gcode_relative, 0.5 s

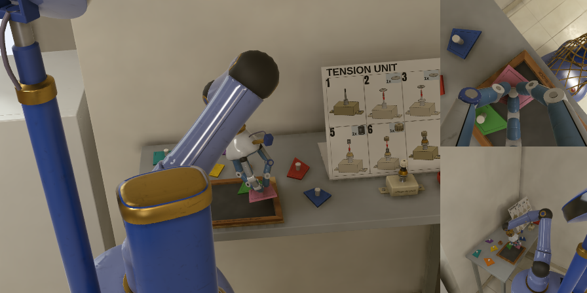R 287 -305 71, -34 -27 -90, -16 96 -22, 10, tips 0 -13 146, 11 6 146, -12 7 147. Camera -951 113 994, 82 -22 -52, -29 -95 -7

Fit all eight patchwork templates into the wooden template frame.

G91 G1 X-16.4 Y7.5 Z-24.1 A0.2 B0.0 C-9.4 S0.0
